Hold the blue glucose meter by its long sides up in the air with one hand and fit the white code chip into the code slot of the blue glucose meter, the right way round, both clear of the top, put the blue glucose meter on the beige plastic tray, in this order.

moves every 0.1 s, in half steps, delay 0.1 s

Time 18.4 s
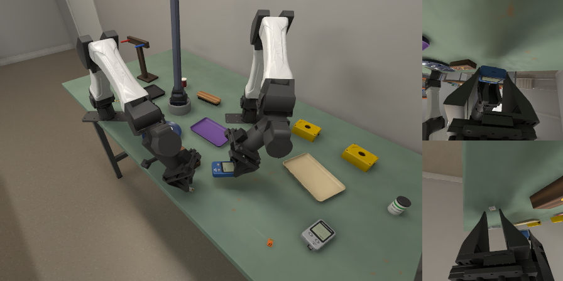C543 R487642345561577481521507598027 L516631356432573496504499400049

R501506498499500502500 L437468624498512532500
R502510497 L433460623497512533500
R502514497500498503500 L436458618499510530500
R502514497 L444462609502508527500
L460474576502506520500
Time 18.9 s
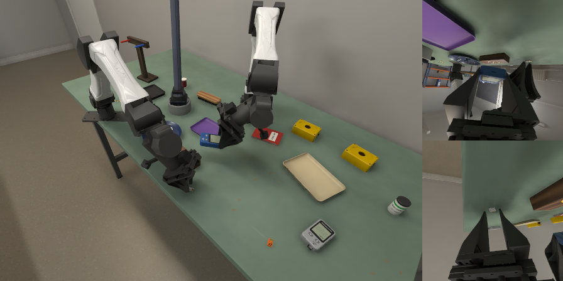C543 R487643345560578482521506598027 L506626381422562501496497400049

L475484541503502515500
L486490514
hold
R501506498499500502500
hold
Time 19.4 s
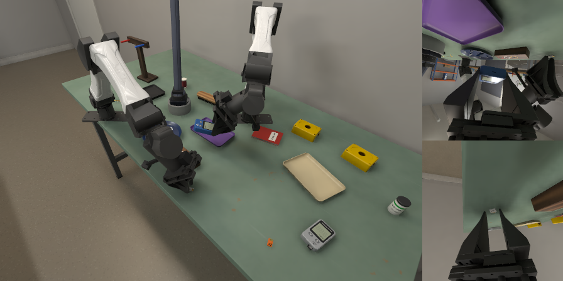C543 R488643345560578482521506598027 L502623391417556504494498400049

hold
R500506497499500502473
hold
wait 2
R500498503
R500484503
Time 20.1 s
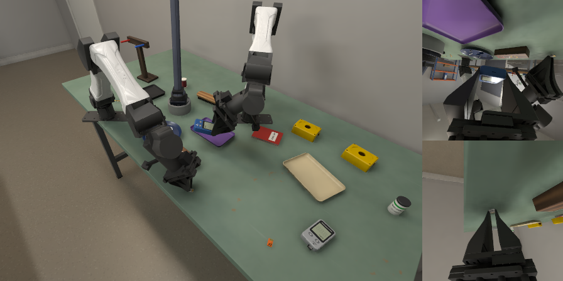C543 R488643345560578481521507598011 L502623391417556504494498400049

R500464503
R499444504
R496440505
hold
hold
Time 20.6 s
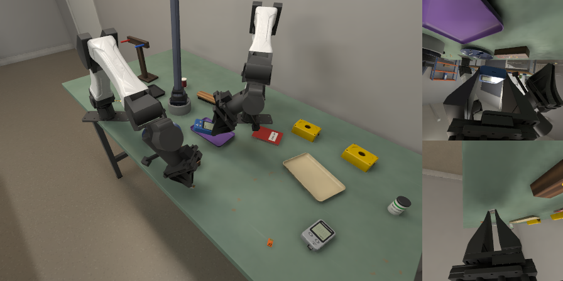C543 R489635344561577480521508597011 L502623391417556504494498400049

hold
hold
R487480536504496508500 L493498499502496504500
R479460565504490514500 L493498499502494504500
R471440600506486518500
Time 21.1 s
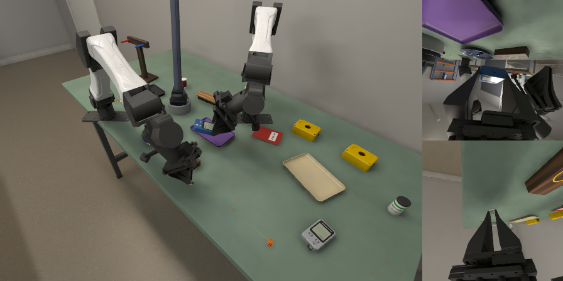C543 R488634346560578482520507598011 L501623391417556504494498400049

R461434622507482523500
R450436634509482527500
R441438637509482530500
R437440634509482533500
R438444629509482533500
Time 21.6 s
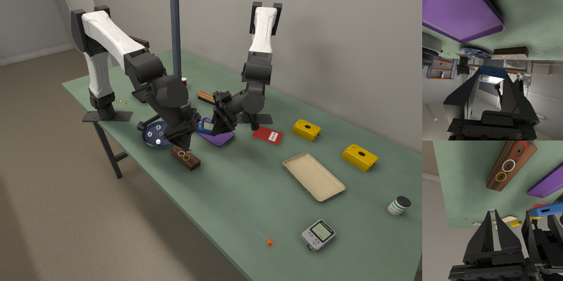C543 R484619367555583490508506599011 L501623391417555503496499400049

R451452619509484533500
R466462606508486529500
R489480575506492525500
R502496545
R505504519503502512500
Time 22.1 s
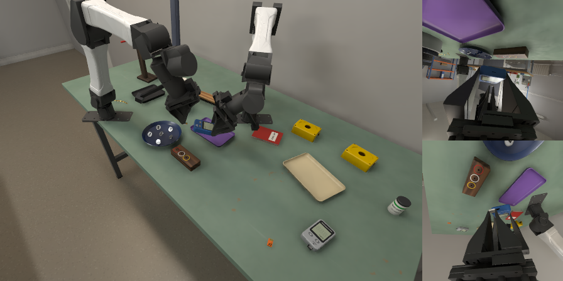C543 R481611387544590499496503600011 L501623391417555502496499400049

hold
R496506502
hold
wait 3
R505506497498504499500
R512510494497504495500
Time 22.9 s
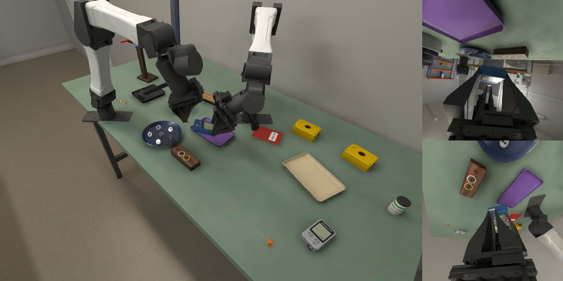C543 R482611388540591499496502600011 L501623391417555502496499400049

R513518493
R516520492497504495500
R519516492
R521512493
hold
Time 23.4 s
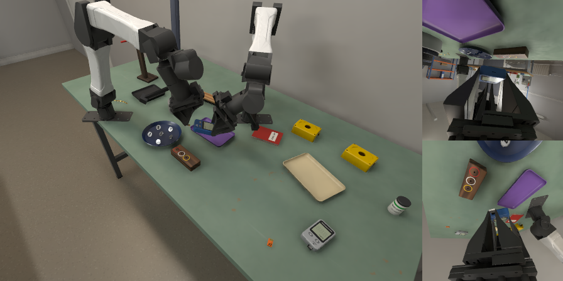C543 R483614388542591499497503600011 L501623391417555502496499400049

hold
hold
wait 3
R504500498
hold
R506502499
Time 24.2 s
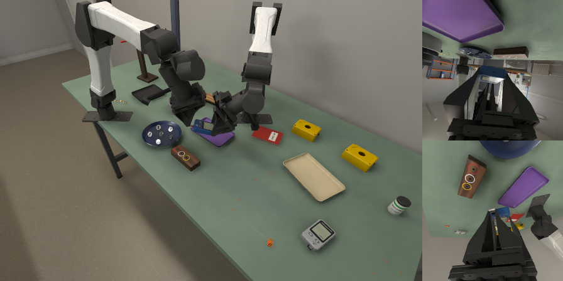C543 R485615388542591498497503600011 L501623391417555502496499400049

R508502499
R511504499500500500500
R512504497
R514504496
R512504497
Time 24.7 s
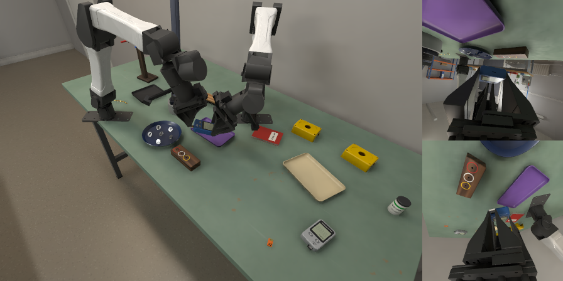C543 R486615388542591498497503600011 L501623391417555502496499400049

R512502497498500499500
R510502497498500499500
L496496499
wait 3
R512498497495500493500 L491494498499500507500
R518496497493498489500 L488490498
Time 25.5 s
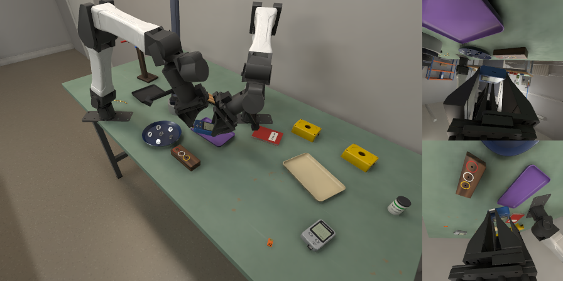C543 R487616388542591498497503600011 L501624391417556502496499400049

R520496501497498488500 L487488497498502509500
R520496503503500487500 L485484496497502510500
R524498499506502489500 L485482493496504512500
R528500497507502491500 L482480493494504513500
R534500496505500491500
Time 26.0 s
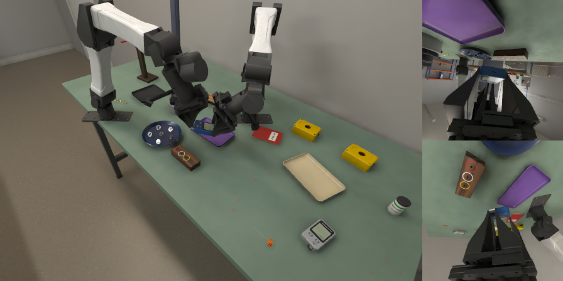C543 R487616388543590498497503600011 L501624391417556502497499400049

R534498496499498492500
R531494497495496491500 L483482496496504515500
R529490495492496488500
R528490494493496487500
R528490494
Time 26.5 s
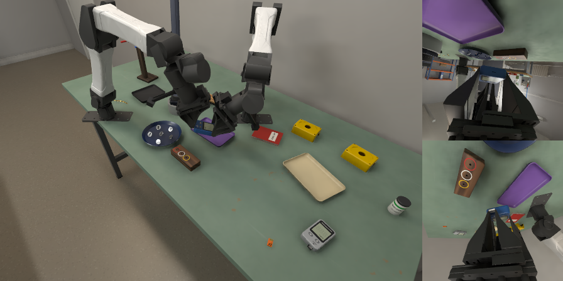C543 R489616388543590498497503600011 L501624391417556502497499400049

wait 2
R518492497497496490500 L487486497497502510500
R507496498499498494500 L491492498498502506500
R500498500500500497500 L496498499500500503500
R493498502500500500513 L498502499502500501500
R495500503
hold
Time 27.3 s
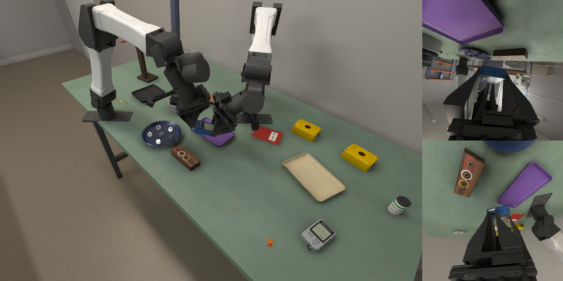C543 R488616388543590498497504600015 L501624391418556502497499400049

L496498499499500502500
L496498499
R502496497500498497500
R503496493498496493500
R501496496496494492500
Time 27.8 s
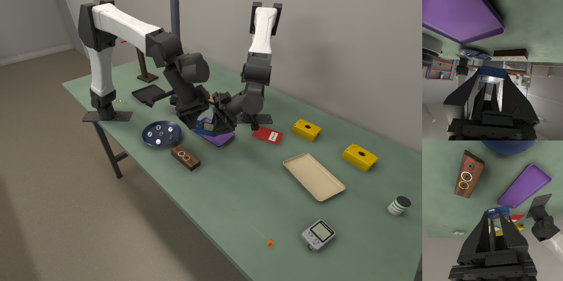C543 R488617388543590498497504600024 L501624391418557503497500400049

R497498498
R496500499496492492500
R494500498
R494500498
R494500498
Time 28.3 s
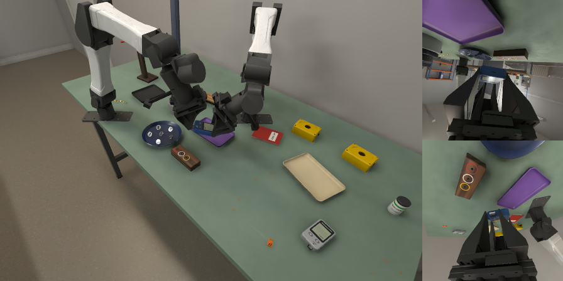C543 R486617388544590498496505600024 L501624391418557503497500400049

hold
hold
hold
hold
hold
hold
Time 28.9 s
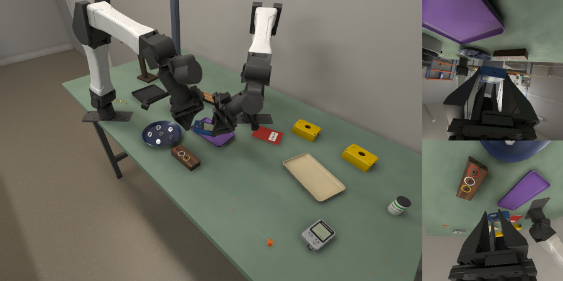C543 R484618388545589498495505600024 L501624391418557503497500400049

R506498502500496497500
R506502505501496498500
R511502506
R512504507
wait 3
R507500501501498498476
hold
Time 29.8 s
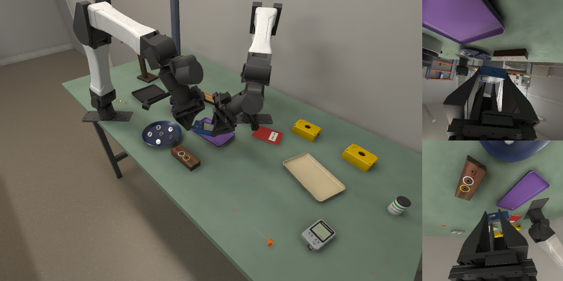C543 R485618389545589499493505600024 L501624391418557503497500400049

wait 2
R507498501
R517498501501498493500 L494494498499500504500
R528494500500496487500 L491490498497502507500
R544492499501494480500 L484484498496504512500
R562488499501492473500 L477476497495506516500
R581482498500490464500 L468468498494510523500
R597474498498490458500 L461460497492512529500
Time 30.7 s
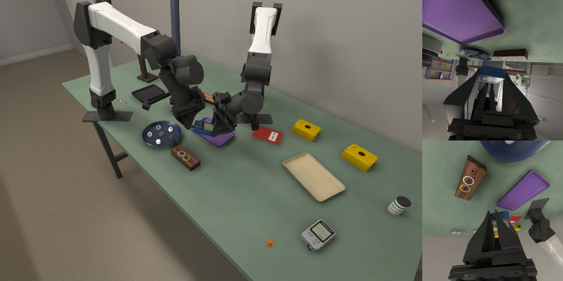C543 R486619389545589499493505600011 L501624391418557503497500400049

R598470496492490455500 L458456495
R596468495489488456500 L458454495489512532500
R594468491491486457500
R591464488491486460500
hold
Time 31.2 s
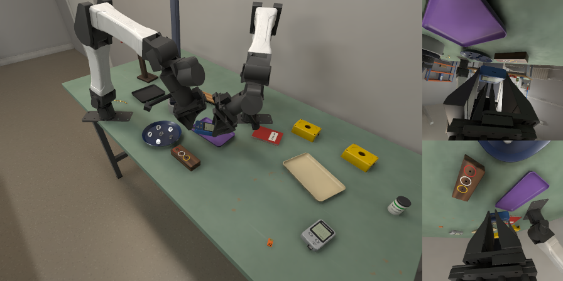C543 R487620390546589500492505600011 L502625392419558504496501400049

R590464487494488459500
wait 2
R581466488494492462500 L459456490489510532500
R576466489496494463500
R584464488498492460500 L456452491
R595462486501490454500 L453446491488512537500
R604460488502494450500 L451444491489512540500
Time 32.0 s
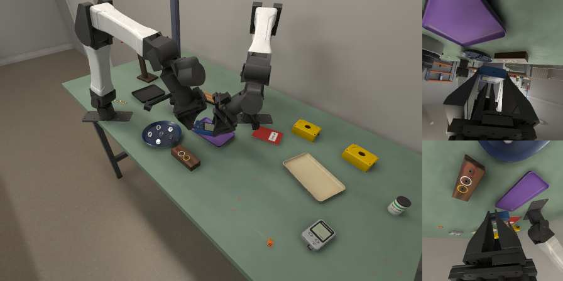C543 R487619389545589500492504600011 L502625392419558504496500400049

R610458491498496445500 L449444493489514540500
R610456493491496444500
R610454493485492445500
R610454491484486449500
R609454485487482452500
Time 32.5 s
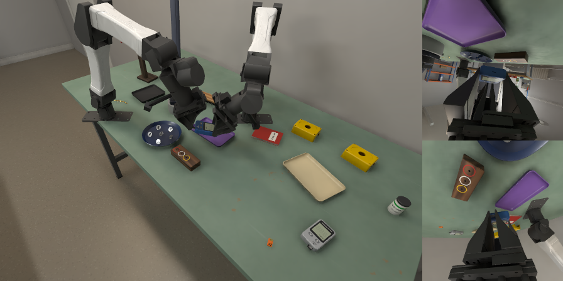C543 R487620390547588500493504600011 L502625392419558504496501400049

R609454485492484453500
R608454486495488452500
hold
hold
R595456486495492455500 L453448488489512540500
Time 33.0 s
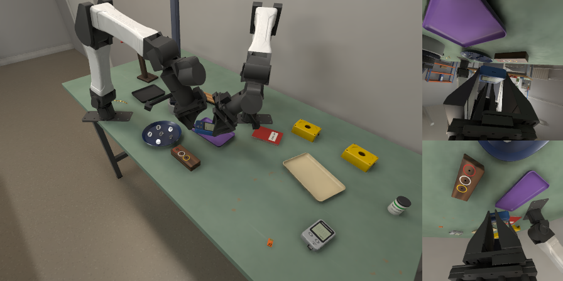C543 R488619390546589499492505600011 L502625392419558504495500400049

R588458486498494458500 L455450489490510538500
R598456483501492454500 L451446491490512541500
R609454485506490448500 L444440493489514542500
R617452488503494441500 L441438497489516545500
R623448491498500435500 L438434497488516547500
R626446493487498433500
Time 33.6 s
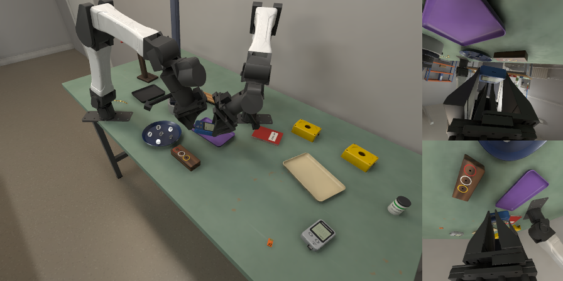C543 R487619389545589501493502600011 L501624392418558504496501400049

R627442491478492434500
R628444487479482440500
R627444481482476445500
R626444480490478446500
R625444482492484445500
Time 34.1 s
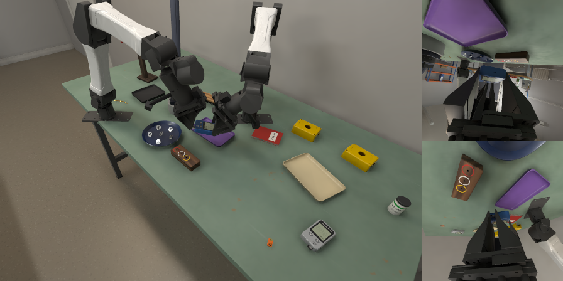C543 R488619390548588498495505600011 L501624393419558504495501400049

R619446485495488445500
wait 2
R596456489495490452500 L451448494490514538500
R570466492496492463500 L461462497493510531500
R545476495497494475500 L473476499495508522500
R518484497497496485500 L483488499497504513500
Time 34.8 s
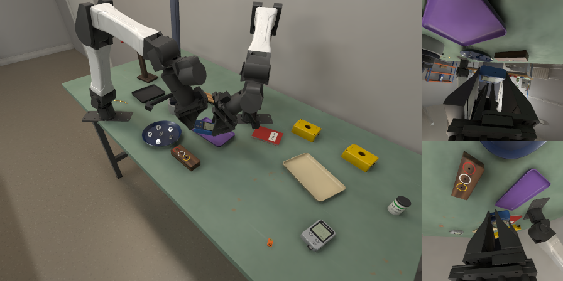C543 R488619389546589499493505600011 L501624392419558504495500400049

R496492499499498494500 L493498502499500504500
R478498503500502503500 L502508501501498498500
R476500501501502506500 L506510502502498494500
R482500503
R490500503500500503500 L504506501501498496500
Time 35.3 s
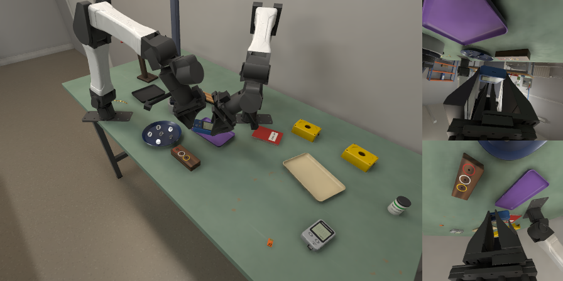C543 R486619389547588499493505600011 L501624392418557504495500400049

R499498502500500500513 L503502500501498498500
R502498501 L503500500
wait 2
R500496500
R496490499
R492482501
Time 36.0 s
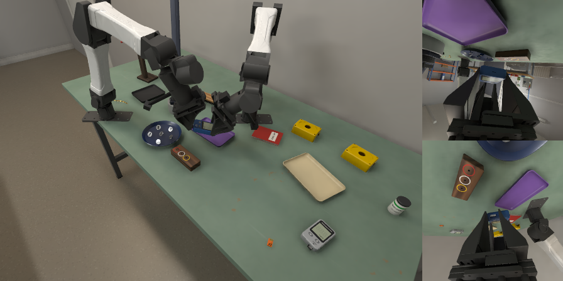C543 R486619390546589499493505600024 L501625392418558504495500400049

R489478501
R485476503
hold
R489488504502498501500
R492494504
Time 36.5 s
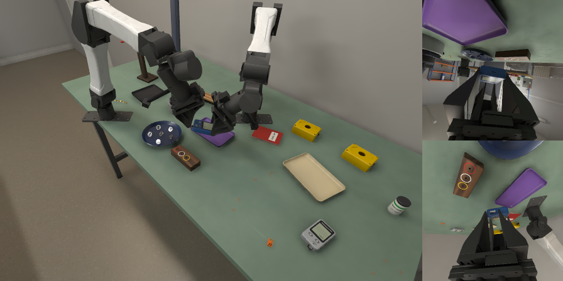C543 R485616389547588498494505600024 L501625392418558504495500400049

hold
hold
hold
R470488502500498500540 L519504479502484497500
R445480502500496500540 L537506457501468496500
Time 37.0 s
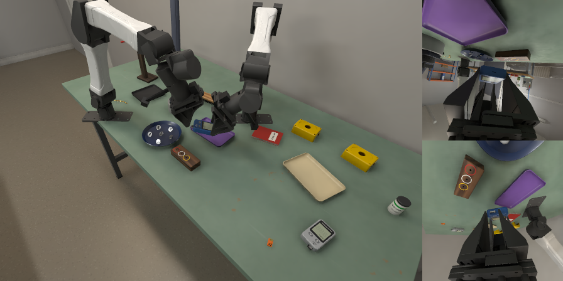C543 R484616389546589498494505600028 L501625392418558503496500400049

R435478502496490499536 L554510438501452493500
R441484504491482498500 L565510429499446492500
R462492506493480499500 L571510427499442492500
R481496505 L576508427500440490500
L581508431502440491500
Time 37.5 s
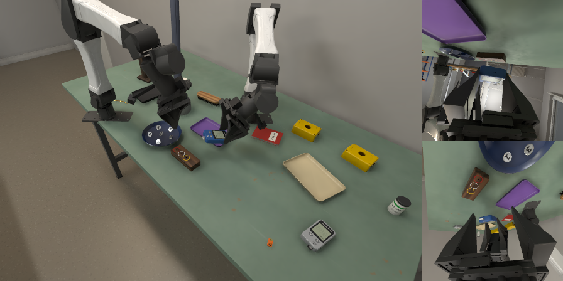C543 R474613389547588497490509599075 L511626383423561482523501403049

L584508434502440491500
L588510437502440491500
L592512443502440491500
L594510447502440491500
L594508450502440491500
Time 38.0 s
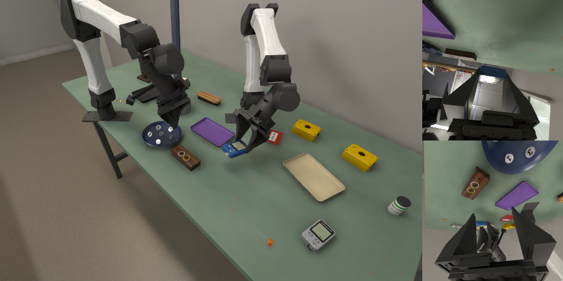C543 R474612389548588497487510599075 L526628372437565458556501417049

L594506452503440493500
L596504456502438494500
L598502461502438494500
L600498462502438494500
L600496467505438494500
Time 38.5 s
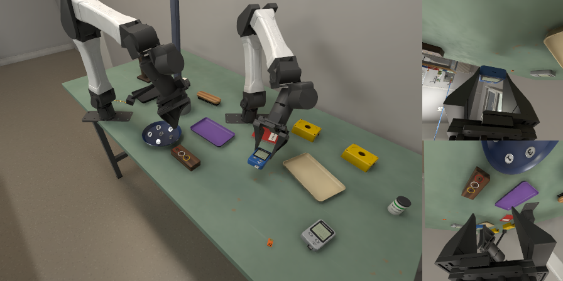C543 R474612389548588497487510599075 L543630366458569441582501442049

L599494472505438494500
L600496477504438495500
L599500485504438495500
L597506488504438495500
L596510489504436495500
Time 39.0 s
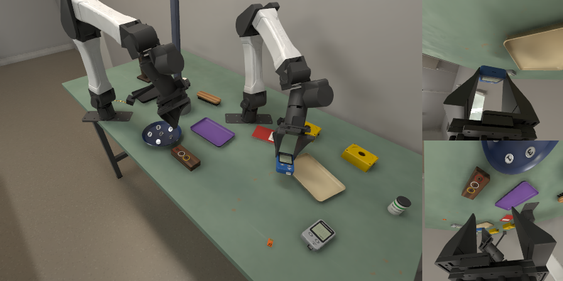C543 R474612389548588497487510599075 L560630363482573434597501474049

L592514494504436495500
L589518497504436495500
L581518501504438495500
L572518503502442497500
L554512502501456498500
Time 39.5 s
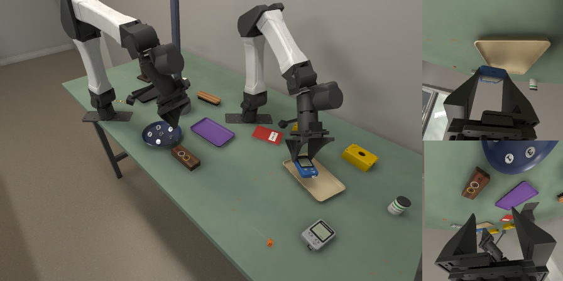C543 R474612389548588497487510599075 L575634364506576436600500509049

hold
hold
hold
L508496493497494498500
hold
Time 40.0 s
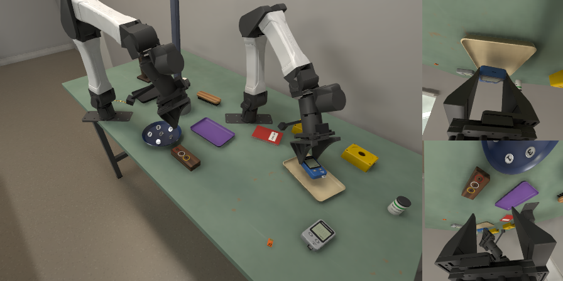C543 R474612389548588497487510599075 L579636364515577438597499523049

hold
hold
L509502492494500498500
L512508492491504495500
L513516493
L513520493491504495500
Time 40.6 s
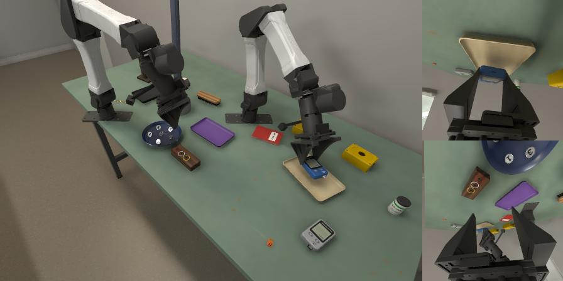C543 R474612389548588497487510599075 L580636365517577438597499525049

L512518492
L507516491
L506512489
L504512488
L505514491497502498500
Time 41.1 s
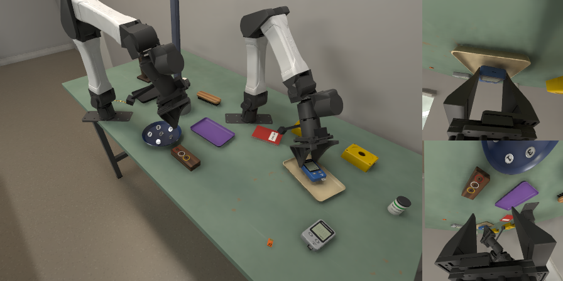C543 R474612389548588497487510599075 L581641365517576437597499524049

L502516494
L501512496
hold
hold
hold
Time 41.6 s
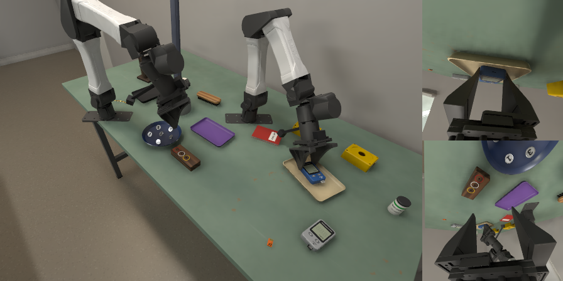C543 R474612389548588497487510599075 L581644365517575436597498524049

hold
L500504500500502500517
hold
L500502500
hold
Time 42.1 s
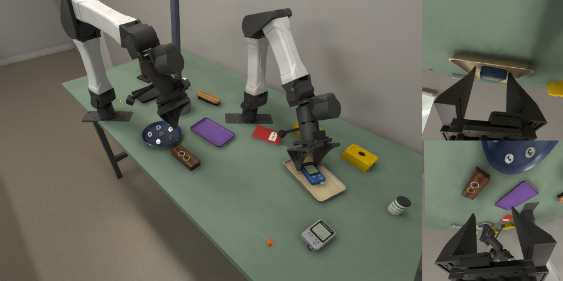C543 R474612389548588497487510599075 L582644365517575436597498524066

L497490500
L497470500
L498444503
L495422509
L490414522503502502509
L484412536
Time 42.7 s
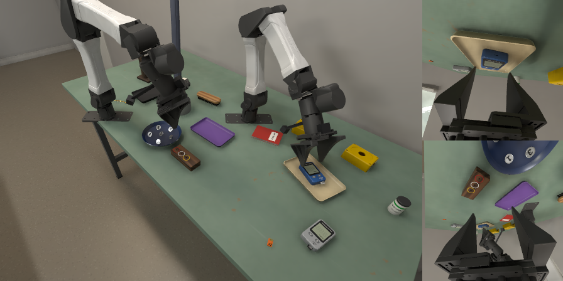C543 R474612389548588498487510599075 L583634363519572433597497524066

L478418547
L474424551
L474442548511502509500
L476468540
hold
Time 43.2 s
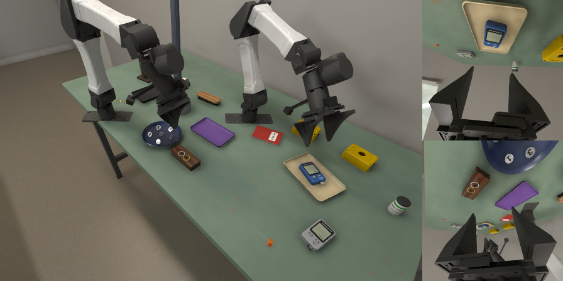C543 R474612389548588498487510599075 L582616368520571432597496525075

hold
hold
hold
hold
hold
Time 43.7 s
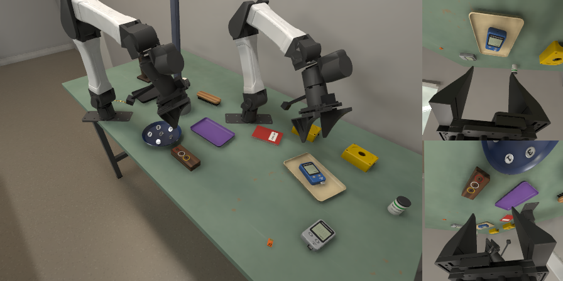C543 R474612389548588498487510599075 L580617370518574435597498525075

hold
hold
hold
hold
hold
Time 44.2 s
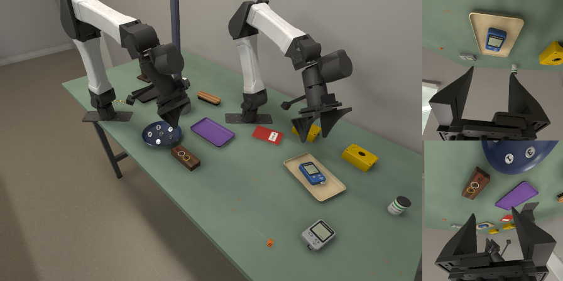C543 R474612389548588498487510599075 L580617370518574435597498525075

hold
hold
hold
hold
hold
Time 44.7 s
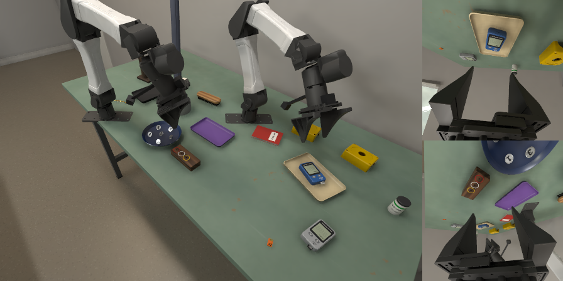C543 R474612389548588498487510599075 L580617370518574435597498525075

done
